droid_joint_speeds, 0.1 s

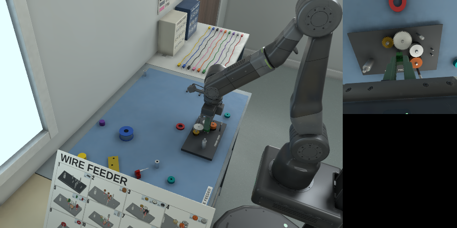R joints -7 23 112 0 45 7, 410 -24 921, 0 0 -100, 0 -100 0, 13. Torso joints 440. Base. Camera 253 843 1688, 26 -72 -64, -92 -39 7

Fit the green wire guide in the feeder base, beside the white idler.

[0.00, 0.02, 0.01, 0.00, -0.03, 0.00, 0.95, 0.000, 0.000, 0.000, 0.00]
